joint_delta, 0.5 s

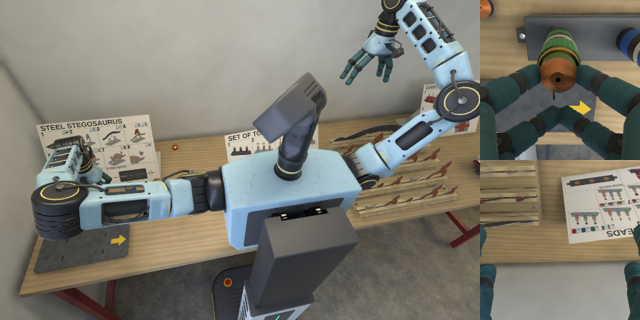R joints 7 140 24 86 144 -115 -73, 326 -343 532, 0 0 -100, 0 100 0, 112, tips 19 -66 131, 19 66 131, -19 66 131, -19 -66 131. L joints 41 116 -60 103 -74 71 -100, 297 575 160, 1 1 -100, 1 -100 -1, 21, tips 19 17 130, 19 -20 131, -19 -5 126, -19 5 126. Torso joints 777. Base. Camera -313 217 922, 66 -17 -74, -20 -98 5

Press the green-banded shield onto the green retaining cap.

R497503502497502500500500 L496494498496499499499485t500474486i500542474m500525483r500476483 B500500500
